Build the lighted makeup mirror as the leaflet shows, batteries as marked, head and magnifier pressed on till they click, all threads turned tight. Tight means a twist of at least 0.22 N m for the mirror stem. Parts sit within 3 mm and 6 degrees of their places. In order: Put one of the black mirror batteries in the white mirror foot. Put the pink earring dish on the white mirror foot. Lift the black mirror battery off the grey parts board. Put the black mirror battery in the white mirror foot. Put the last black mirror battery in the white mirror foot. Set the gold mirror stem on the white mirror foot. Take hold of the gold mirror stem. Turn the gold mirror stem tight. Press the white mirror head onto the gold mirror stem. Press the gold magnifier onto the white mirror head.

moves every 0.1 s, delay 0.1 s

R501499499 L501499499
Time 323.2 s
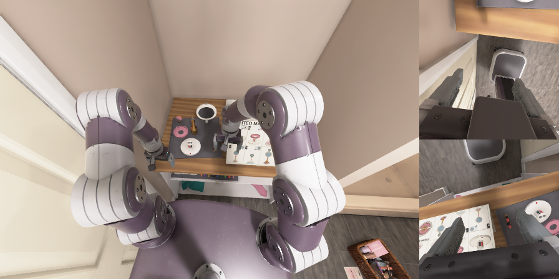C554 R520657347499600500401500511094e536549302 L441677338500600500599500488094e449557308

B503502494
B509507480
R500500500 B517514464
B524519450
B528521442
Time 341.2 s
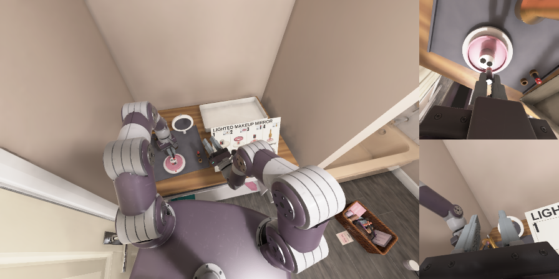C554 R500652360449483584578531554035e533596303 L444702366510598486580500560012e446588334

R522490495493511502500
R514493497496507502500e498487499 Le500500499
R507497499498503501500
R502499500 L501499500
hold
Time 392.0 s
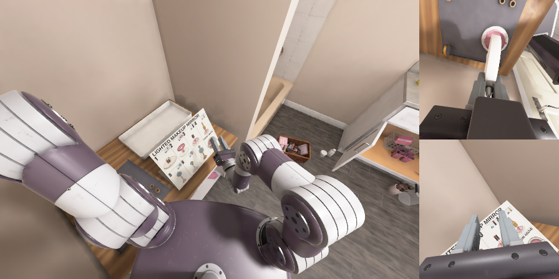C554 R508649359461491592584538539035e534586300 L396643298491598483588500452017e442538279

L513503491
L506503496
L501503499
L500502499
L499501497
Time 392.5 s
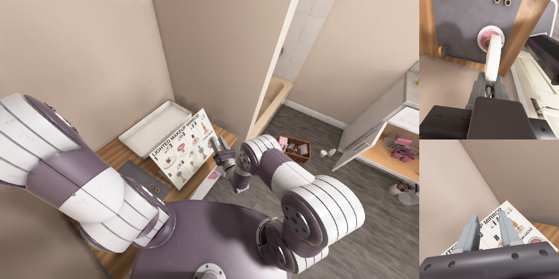C554 R508649359461491592584538539035e533586300 L400646296491598484588500452017e444538277

L499500494501500500500
L497499490505500498500
L494498487508500496500
L493499486509500495500
L494501487509500495500
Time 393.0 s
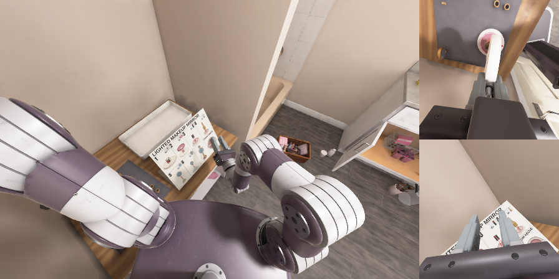C554 R508649359461491592584538539035e533586300 L397646291496600494587501452017e443538275

L496500492
L499499498501500500500
hold
hold
L501505499
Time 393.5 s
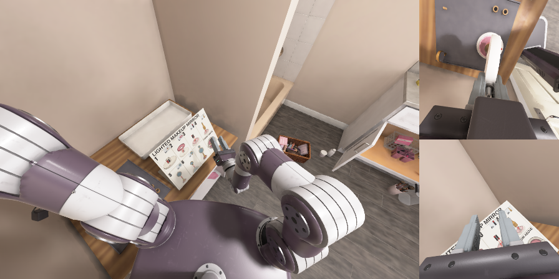C554 R508649359461491592584538539035e533586300 L396647289500600500588500452017e441538273

L501510499
L500513499
L500512499
L500511499
hold
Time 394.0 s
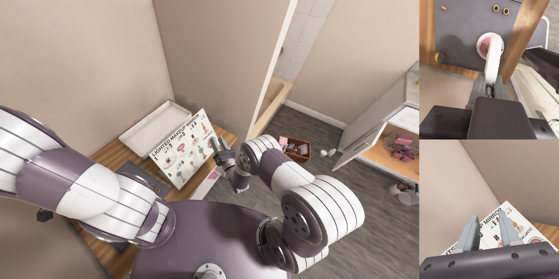C554 R508649359461491592584538539035e533586301 L395651289499600501588501452017e438539274

L500502499
L500498499
L500497499
hold
L501496499
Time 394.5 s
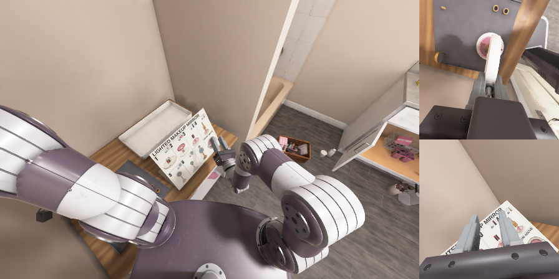C554 R508649359461491592584538539035e534586300 L396650288500600501588500452017e439539274

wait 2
L501498499
L501499499501500500523
hold
Re500500499 L501500499e496497501
hold
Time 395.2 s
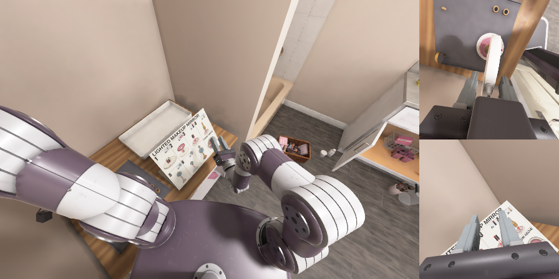C554 R508649359461491592584538539035e533586300 L396650289500600502588501452040e439539274

hold
hold
hold
L502483499
L499467499
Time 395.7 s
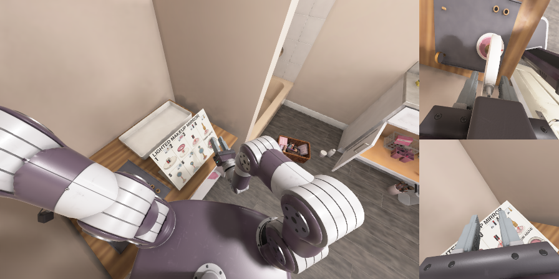C554 R508650359461491592584538539035e534587300 L396651289500600501588501452040e438539274

L489463499499499500500
L476469500499498500500
L464492501499498500500
L457516503499499500503
L457530504500499500500
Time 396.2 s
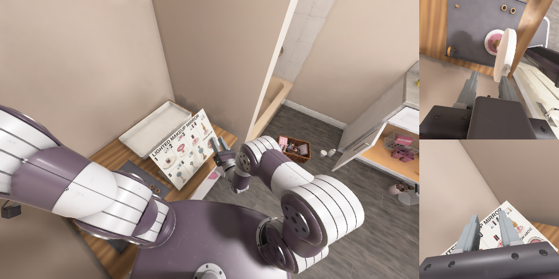C554 R508650359461491592584538539035e533587300 L385638289499600500589501454040e438537273

L461535503
L466538503500501501500
L469540503500501501504
L470541503500501502500
L470542504500501502500
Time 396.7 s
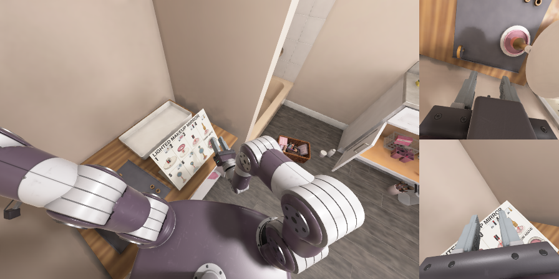C554 R508650359461491592584538539035e534587300 L363660291501600500588499453044e413551279

L471543504500501501500
L472544504500502501500
L473544504
L474544504501501502500
L474544504501502502500
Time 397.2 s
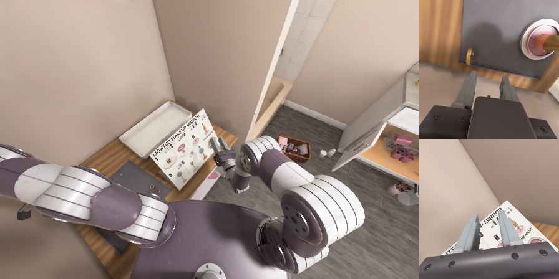C554 R508650359461491592584538539035e534587300 L349682293501600500587499451044e395572283

L475543503500502501500
L481537502500502501500
L487528502
L493514501
hold
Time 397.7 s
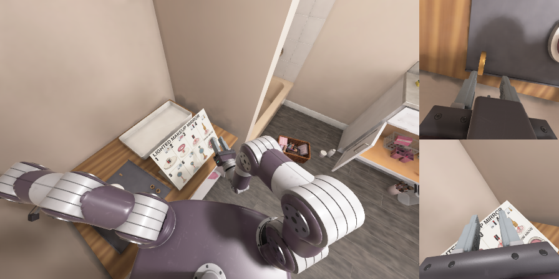C554 R509650359461491592584538539035e535587300 L337704294501600500586499448044e386595284

hold
hold
hold
hold
hold
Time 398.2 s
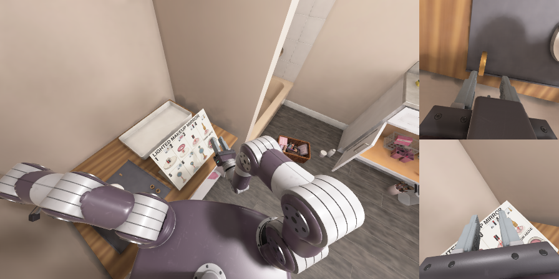C554 R508650359461491592584538539035e534587300 L337704294500600500586500449044e385597284

hold
L501499500
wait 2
L496506506500501500500
L491513511500502500500
L494519508
